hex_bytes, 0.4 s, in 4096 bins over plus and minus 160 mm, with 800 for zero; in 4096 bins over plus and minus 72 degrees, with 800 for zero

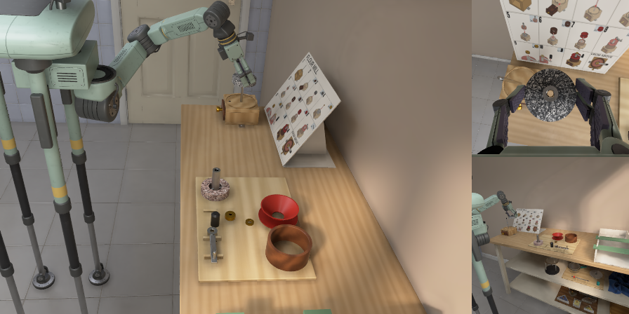R 85 628 1432, 46 88 12, 26 -1 -97, 86. Base. Camera 1710, 5 57 82, 100 -8 0

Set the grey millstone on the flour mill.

93C3E289782F8007945CE800800800
